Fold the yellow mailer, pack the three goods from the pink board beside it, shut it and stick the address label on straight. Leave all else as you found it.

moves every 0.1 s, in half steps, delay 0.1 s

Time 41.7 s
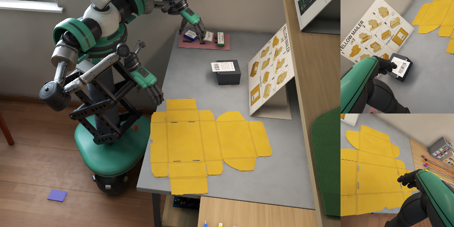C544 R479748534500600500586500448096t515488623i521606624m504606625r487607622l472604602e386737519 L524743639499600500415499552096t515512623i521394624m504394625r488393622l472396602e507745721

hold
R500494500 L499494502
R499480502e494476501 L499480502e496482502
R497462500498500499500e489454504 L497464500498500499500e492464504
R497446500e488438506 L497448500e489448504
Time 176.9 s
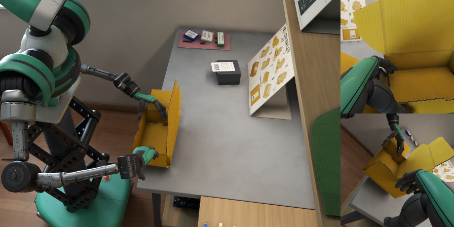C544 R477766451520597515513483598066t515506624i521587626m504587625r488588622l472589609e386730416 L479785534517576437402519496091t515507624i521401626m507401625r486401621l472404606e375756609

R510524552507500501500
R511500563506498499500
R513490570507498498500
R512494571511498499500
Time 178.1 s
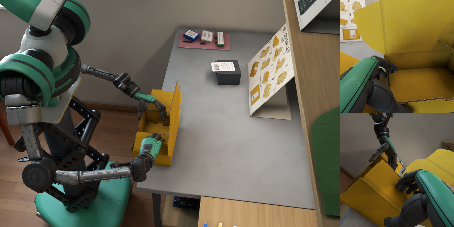C544 R482778483522585548506450586066t515506624i521586625m504587625r488588622l472589609e392746433 L479785534517576437402520496091t515507624i521401626m507401625r486401621l472404606e375756609

hold
R502506504
hold
Ri500500501m499500500
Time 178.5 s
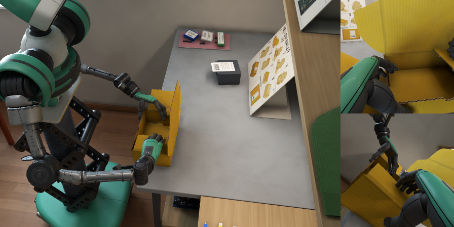C544 R483782487523582552504445584067t515506624i521589625m504587625r488588622l472589609e393748436 L479785534517576437402520496091t515507624i521401626m507400625r486401621l472404606e375756609

Rt500503500i500496501m500497500r500497500l500497500 Lt500499500m498499500r502504501l501501501
R502504501t500505500i500494500m500495500r500495500l500494500 L502506501t500502500i500497499m498496500r502500501l500497499
R502506501t500505500i500496500m500495500r500495500 L502504501t500507498i500492497m498492498r502493499l500491495
R502506501t500505500i500496500m500495500r500495500l500495500 L502502501t500510496i500490496m498489497r502489498l500488493
R502508501497500500500t500504500i501500500m500501500r500495500l500495500 L500498500499500504500t500509496m498491497r502489498
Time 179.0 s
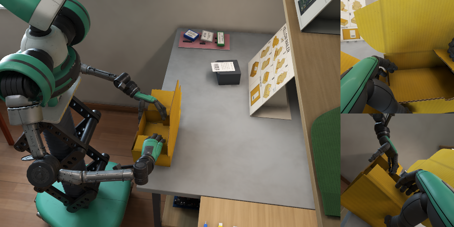C544 R483782487523582552504445584060t515510624i521586625m504584625r488584622l472584609e393749436 L479785534517576437402519496096t515509624i521397625m508397625r486398621l472401605e375756609

R500514500488502498500t500504500i500501500m500501500r500495500l500495500 Lt500505498i500496498m497493498r502492498l499493496
R500520500480504497500t499500500i500499500m500499500r500498500l501500500 Lm496495499r502495498l499495496
R499524502474504497500t500506500i500495500m500496500l500502500 Lr502497499l499497498
R500524500473504496500l500502500 Lm495499500l500499499
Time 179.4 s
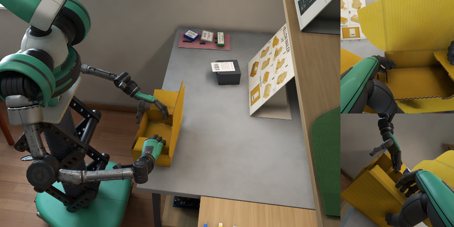C544 R484785487525585546505451587057t515514624i521587625m504585625r488578622l472579609e392748436 L479785534516576437402517496096t515518621i521390621m507387622r486387618l472392600e375756609

R501522498474506494500t501506500i500495500m500497500r500499500l500499500 Lm495500500r503499500
R503520497474506494500t500505499i500494500m500496500r500497500l500497500 L503502500m495501500r503500500
R504520498475506496500t500504499i500494500l500496500 Lm495502500r504501500
R505518497477508494500t500504499i500494500m500496500r500497500l500497500 Lr504502500
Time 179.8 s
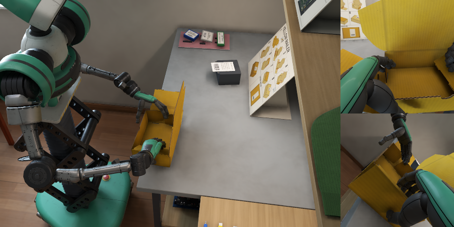C544 R484789486529591530507467594046t515520624i521583625m504580625r488577622l472579609e390747434 L479785534516576437402518496096t515518621i521390621m506386622r486385618l472391599e375756609

R505520494474508494500t500503500i500495500m500497500r500497500l500497500 Lm494502501r504502501
R503520493474508494500t500503500i500495500m500497500r500497500 Lm494502501r505502501
R503520493476506491500t500504500i500494500m500497500r500497500l500498500 Lr505502501
R505520491482506491500t500505499i500494499m500496499r500497500l500497500 Lm494502500r505502501
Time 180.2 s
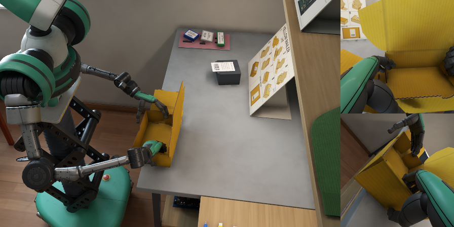C544 R485793485533594512511484598038t516524624i521578625m504576625r488574622l472575609e390746432 L479785534516576437402518496096t515518621i521390621m505388623r486386618l472391599e375756609

R503514493489504491500t500507499i500493499m500496499r500497500l500497500 Lr505503501
R501506496495502496500t500507498i500494499m500496499r500497500l500497500 Lm494501500r506503500
Rt500507499i500494500m500496500l500498500 Lm494500500r506503500
Rt501507499i500494500r500498500l500498500 Lm493500500
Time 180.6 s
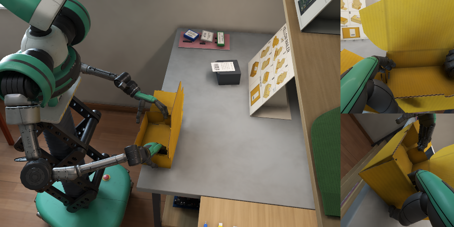C544 R485796483538592503513492599027t515530623i521572625m504571624r488570622l472572609e388746432 L479785534516576437402518496096t515518621i521390621m505389623r486387619l472391599e375756609

Rt501508498i500493499m500496500r500498500l500498500
Rt501511497i500492498m500495499r500497500l500497500 Lr507503501
Rt501512497i500491498l500497500 Lr499492497l496496498
Rt502513496m500495499r500498500 Lr498488494l494494495
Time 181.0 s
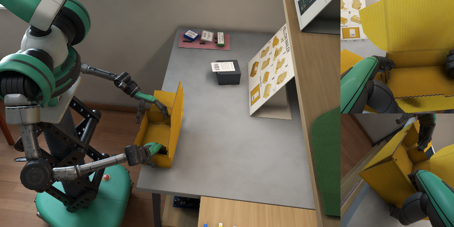C544 R485796483538592503513492599023t515531623i521570625m504569625r488567622l472569609e388746432 L479785534516576437402518496096t515517621i521390621m504390623r486387618l472391599e375756609

Rt502514496i500491499 Lr497488494l494496496
Rt502515495i500490498m500494499r500497499l500499500 Lr496488493l496496496
Rt502516495i500489498r500496499 Lr498489492l496494494
Rt502518494i499488497m501493498l500498500 Lm497500500r499489492l497493493
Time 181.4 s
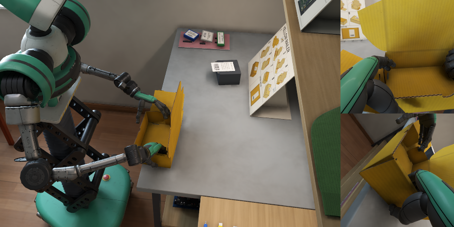C544 R485795483538592503513492599021t516533623i521570625m504568625r488566622l472567609e388746432 L479784533516576437402518497096t515518621i521390621m501389623r482371610l465385593e376756609

Lr500490491l498494493
Rt502520493i499487497m500493498 Lr500493494l499496495
Lr500496496
Rt502521492i500487497m500493498r500497499l501499500
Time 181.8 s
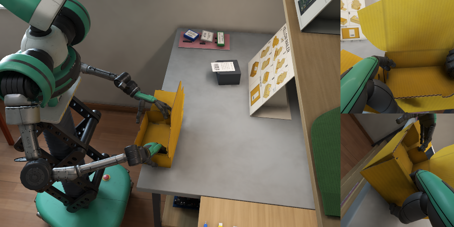C544 R485796483538592503513492599016t516535623i520567625m504565625r488564621l472565609e388746432 L479785534516576437402518497096t515518621i521390621m500388623r482359601l462377585e376756609

Rt503522491i500487496m501492498r500497499l501498500
Rt503523490i500487496r500497499l500498500
Rt503522490i500486496m500492497r500497499l500498500
Rt502513495i500491498m500495499l500498500
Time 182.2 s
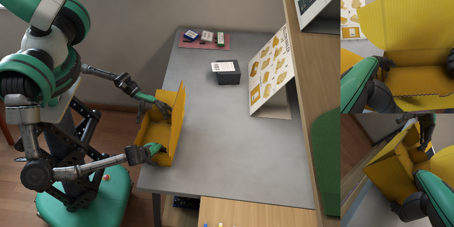C544 R485796483538592503513492599006t516541621i521562624m504562624r487562621l472563609e388746432 L479785534516576437402517496096t515518620i521390621m498389623r482359600l462377585e375756609

Rt501510496i499493498l500498500 Lr501500501
Rt501511496m500495499l500498500
Ri499493498l500498500 L499496502
L497496503
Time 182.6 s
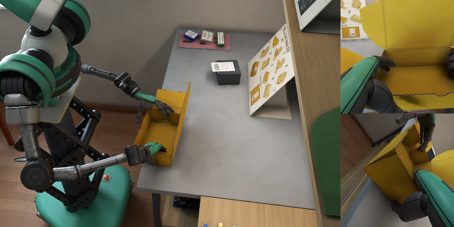C544 R485796483538592503513492599005t516541622i520561624m504560624r487561620l472561609e388746432 L479785534516576437402517496096t515518620i521390621m498389623r483358600l462377585e375756609

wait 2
Rt502513495i500492498m500495498r500500501l500499500
hold
L498488499t500491504i500504503m506506503r505528517l509502503
Rm501494498r500498500 L498466499t500486504i500509504m506511503r505534521l510506508
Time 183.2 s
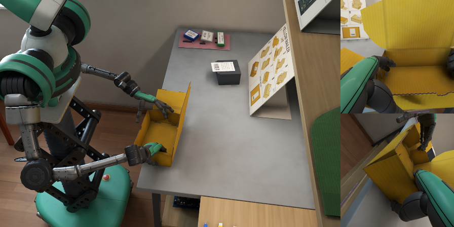C544 R485796483538592503513492599004t515541622i520560624m504560624r487561621l472560609e388746432 L479784534516576437402517496096t515518621i521390621m498389623r483359602l462377585e375756609

R500500500 L504440501505512497500t500486503i500512504m504512502r504530516l508508509
L512420507513536490500i500511502m501511500r501517506l503508508
Rt502515494i500491497r500498499l500499500 L517418514521560483500t500497500i500509500m500512500r500514501l501510508
Rt502514495i500492498 L519434521525570479500t500508499i500511500m500511500r500512500l500511508
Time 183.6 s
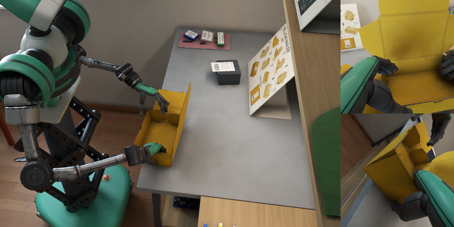C544 R485796483538592503513492599004t516540622i521560624m504559624r487560621l472560609e388746432 L480772535510579439403521513084t515502625i521403626m504403625r488396622l472386595e382755616

L521456528526574477500t500505500i500504500m500505500r500511500l500510507e631406615
L524470537526576474500t499500500i500505500m500503500r500505500l500510506e610404586
L528476548527576473500t500494500r500505500e590418554
Rt501515494i500491497m500494498l500498500 L533480555527578470500t500490500r500504500l500506503e571444524
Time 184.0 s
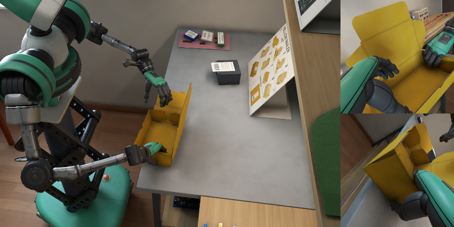C544 R485796483538592503513492599004t516540622i521560625m504559624r487559621l472559609e388746432 L483764541496589454428529563079t515506625i521411626m504412625r488408622l472399604e408739639

L536480560524580470500t500491500i500499500e562470499
L537480563521580471500t500494501i500504500m500503500l500506503
L537484566520574472500t500499500i500501500m500501500l500498499
L537486566517566473500t500499500l500496498
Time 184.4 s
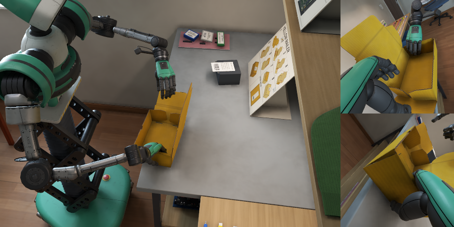C544 R485796483538592503513492599004t516540623i521560625m504559625r487559621l472558610e388746432 L490761554496596472478527594067t515496625i521414625m504414625r488412622l472405607e421731640

L536490567511556473500t500489500i500504500m500502500l500499500
L533494568506544477500t500501500i500499500m500499500l500502501
L535506574501530483500t500501500i500499500m500499500l500506502
L539524588494516488500t500503499i500497500m500498500l500506502
